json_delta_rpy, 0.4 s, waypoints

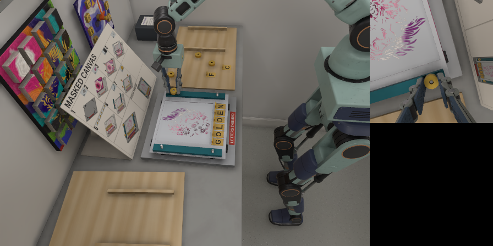R 614 5 77, 0 0 -100, 100 -5 0, 27. Base. Camera 429 731 799, 13 -61 -78, -99 -13 -6

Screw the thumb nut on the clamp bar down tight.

{"arm": {"position": {"x": -0.8, "y": -0.6, "z": 0.1}, "rotation": {"roll": -0.4, "pitch": 0.2, "yaw": -51.7}, "grip": 0.14}, "base": {"forward": -0.1, "left": 0.1, "turn_left": 0.0}}
